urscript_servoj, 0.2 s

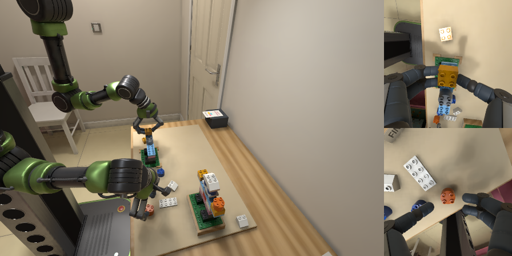R joints 19 -17 119 40 -93 104, 368 -247 50, 0 0 -100, -48 -88 0, 48, tips 0 -33 129, 12 32 131, -12 32 131. L joints -29 -14 128 -19 -82 -151, 381 92 118, -5 0 -100, 100 6 -5, 25, tips 0 20 127, 12 -22 130, -12 -21 130. Torso joints 630. Base. Camera 409 -617 601, 21 81 -55, 97 -22 5
servoj([0.3368, -0.3002, 2.0699, 0.6911, -1.6185, 1.8228]) # right
rq_move(159) # right
set_thumb([0.000, -0.033, 0.129]) # right
set_index([0.012, 0.032, 0.131]) # right
set_middle([-0.012, 0.032, 0.131]) # right
servoj([-0.5028, -0.2410, 2.2344, -0.3329, -1.4331, -2.6284]) # left
rq_move(205) # left
set_thumb([0.000, 0.020, 0.127]) # left
set_index([0.012, -0.022, 0.130]) # left
set_middle([-0.012, -0.021, 0.130]) # left
set_torso([0.630])
set_base([0.000, 0.000, 0.0000])

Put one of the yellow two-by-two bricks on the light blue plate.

rq_move(158) # right
set_index([0.012, 0.033, 0.130]) # right
set_middle([-0.012, 0.032, 0.130]) # right
servoj([-0.4972, -0.2331, 2.2206, -0.3216, -1.4361, -2.6418]) # left
rq_move(235) # left
set_thumb([0.000, 0.002, 0.117]) # left
set_index([0.012, -0.004, 0.121]) # left
set_middle([-0.012, -0.004, 0.121]) # left
set_base([0.000, 0.000, 0.0002])
